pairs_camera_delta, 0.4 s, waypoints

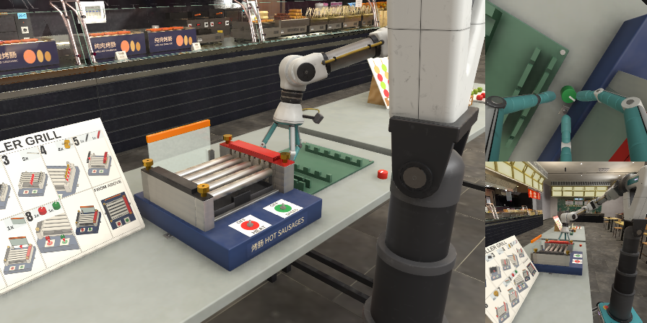R 110 32 1215, -11 96 25, -71 10 -70, 37, tips 0 -25 199, 21 12 200, -21 12 199. Base. Camera 1326, -2 -93 -37

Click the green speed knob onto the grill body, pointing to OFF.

position x=-8 y=+46 z=+7 rotation rx=+0.2 ry=-0.2 rz=+0.2 grip=+1 index index_x=+0 index_y=+0 index_z=+0 middle middle_x=+0 middle_y=+0 middle_z=+0 | base forward=+0 left=+0 turn_left=+0.0
